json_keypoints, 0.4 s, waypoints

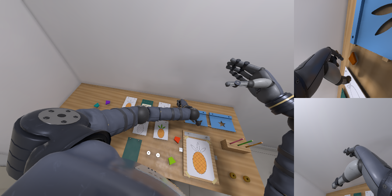R 512 -71 505, -4 100 -4, 99 5 15, 96, tips 15 -12 123, 21 106 124, 4 106 125, -13 107 122, -28 104 102. L 604 55 52, 5 63 -78, -100 8 1, 38, tips 15 -10 125, 15 -83 126, 7 -43 74, -10 -40 66, -21 -39 60. Base. Camera 115 38 719, 53 32 -79, 51 -86 0
{"right": {"points": [516.9, -190.8, 509.8, 454.8, -73.7, 496.1, 569.3, -68.2, 513.8], "thumb": [14.9, -12.0, 123.1], "index": [21.1, 105.6, 124.2], "middle": [3.9, 106.3, 125.3], "ring": [-12.5, 106.7, 121.6], "little": [-28.1, 104.4, 102.2]}, "left": {"points": [598.1, -19.9, 145.1, 574.6, 57.7, 51.9, 632.7, 52.8, 51.5], "thumb": [15.2, -10.0, 124.6], "index": [15.1, -83.2, 125.6], "middle": [6.6, -43.4, 73.8], "ring": [-9.6, -40.0, 66.3], "little": [-21.3, -39.1, 59.6]}, "base": [0.0, 0.0, 0.000]}

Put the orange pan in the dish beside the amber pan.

{"right": {"points": [517.1, -190.9, 509.7, 454.8, -73.8, 495.9, 569.3, -68.4, 513.7]}, "left": {"points": [610.1, -37.8, 136.3, 590.0, 40.2, 42.6, 648.1, 33.3, 42.7], "thumb": [15.4, -9.6, 124.6], "index": [15.1, -83.4, 125.6], "middle": [6.6, -43.4, 73.9], "ring": [-9.6, -40.0, 65.6], "little": [-21.0, -39.3, 58.9]}, "base": [0.0, 0.0, -0.001]}
